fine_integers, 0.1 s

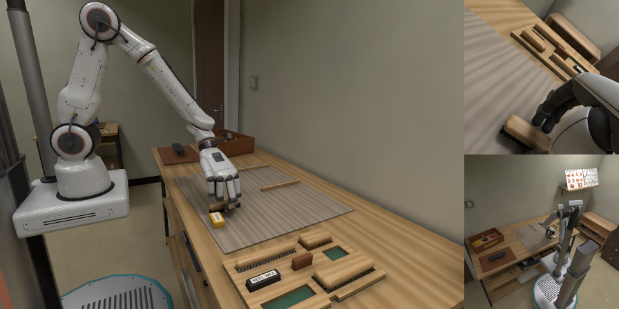R 494 -185 38, 1 0 -100, 14 -99 0, 39, tips 21 36 177, 33 96 178, 9 96 178, -14 57 94, -30 56 84. Base. Camera 206 -870 440, 40 87 -29, 91 -41 1
49410,-18543,3816,31297,2261,76,3885,2096,3600,17705,3338,9641,17847,923,9588,17814,-1433,5735,9381,-3013,5570,8438,0,0,0

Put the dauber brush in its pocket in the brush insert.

49423,-18548,3820,31296,2266,76,3352,2096,4100,17705,3338,9241,17847,923,9288,17814,-1439,5741,9387,-3051,5545,8457,1,18,0
